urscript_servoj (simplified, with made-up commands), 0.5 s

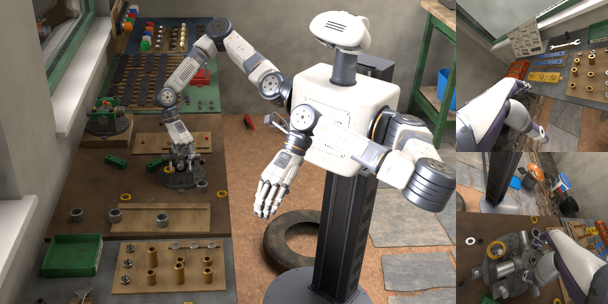R joints 42 114 -73 112 130 -60 -111, 262 -501 96, 7 -17 -98, -1 99 -17, 51, tips 16 14 124, 22 80 125, 9 81 125, -10 43 56, -22 42 51. L joints 102 35 -80 123 70 -97 85, 477 72 302, 0 0 -100, -100 0 0, 96, tips 15 12 123, 21 -106 124, 4 -106 125, -13 -107 122, -28 -104 102. Torso joints 680. Base. Camera 1330 675 1085, -64 -56 -52, -67 75 1
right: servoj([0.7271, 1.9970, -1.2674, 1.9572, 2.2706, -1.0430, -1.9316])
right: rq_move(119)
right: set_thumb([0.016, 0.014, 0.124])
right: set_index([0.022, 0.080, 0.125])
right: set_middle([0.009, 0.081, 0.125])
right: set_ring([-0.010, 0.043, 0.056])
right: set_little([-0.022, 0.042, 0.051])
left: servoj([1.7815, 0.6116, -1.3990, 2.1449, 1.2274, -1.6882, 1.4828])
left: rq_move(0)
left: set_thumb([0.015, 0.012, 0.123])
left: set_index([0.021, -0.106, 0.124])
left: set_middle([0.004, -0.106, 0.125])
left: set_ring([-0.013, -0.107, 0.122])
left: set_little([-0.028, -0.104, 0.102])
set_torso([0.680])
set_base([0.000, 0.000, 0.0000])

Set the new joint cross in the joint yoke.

right: servoj([0.7217, 1.9867, -1.2855, 1.9598, 2.2605, -1.0172, -1.9343])
right: rq_move(159)
right: set_thumb([0.018, 0.056, 0.111])
right: set_index([0.021, 0.057, 0.120])
right: set_middle([0.006, 0.059, 0.118])
right: set_ring([-0.011, 0.042, 0.056])
left: servoj([1.7806, 0.6174, -1.3981, 2.1501, 1.2272, -1.6869, 1.4829])
set_base([0.000, 0.000, -0.0003])
